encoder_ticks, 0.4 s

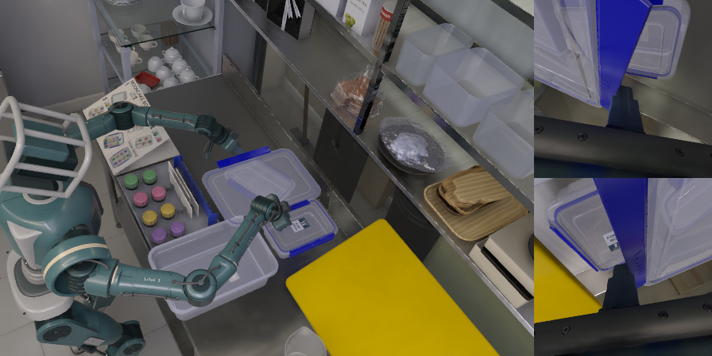R joints 85 37 -77 69 71 -61 38, 701 -230 192, 62 17 -77, 1 97 22, 0. L joints 84 21 -76 67 60 -63 53, 703 87 188, 63 -19 -75, -1 97 -25, 0. Torso joints 400. Base. Camera 38 -963 1508, 40 52 -76, 86 -49 11
3020,2470,1177,2834,2859,1359,2485,0,3009,2285,1184,2807,2732,1335,2656,0,400,0,0,2048

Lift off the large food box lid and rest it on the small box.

3033,2306,1174,2705,2814,1362,2519,0,2996,2340,1230,2722,2801,1370,2490,0,400,0,0,2048
